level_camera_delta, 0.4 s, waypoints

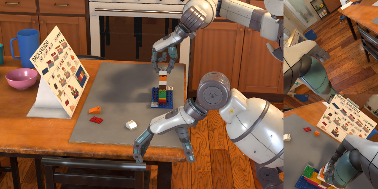R 101 800 1819, 0 100 -1, -100 0 7, 12, tips 21 35 153, 23 81 155, 9 55 79. L 75 740 1075, 0 100 0, 100 0 -6, 119, tips 21 13 152, 30 -130 154, 6 -130 154. Base. Camera 969, 0 45 89, 100 -1 0

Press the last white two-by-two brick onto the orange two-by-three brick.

R502505500500501501488t502519495i503481494m500500500 L500500500 B500500500
